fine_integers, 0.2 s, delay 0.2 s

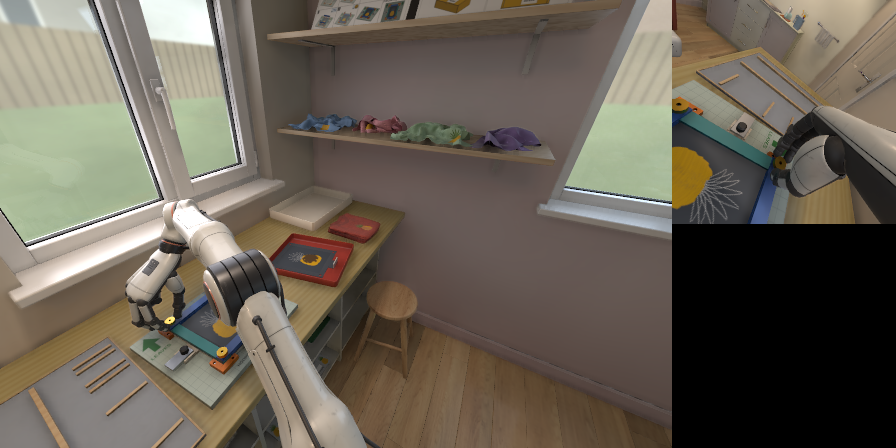R 696 96 866, 0 0 -100, -30 95 0, 20, tips 22 45 177, 34 86 179, 9 86 178, -14 57 94, -30 55 85. Base. Camera 9 95 1452, 64 -59 -49, -68 -73 0
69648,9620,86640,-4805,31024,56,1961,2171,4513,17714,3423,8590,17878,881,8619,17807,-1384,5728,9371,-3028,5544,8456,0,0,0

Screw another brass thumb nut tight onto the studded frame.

69637,9611,86624,-4804,31023,60,181,2272,6252,17132,3240,7828,17538,883,8046,17475,-1382,5725,8852,-2934,5648,7944,-5,9,0
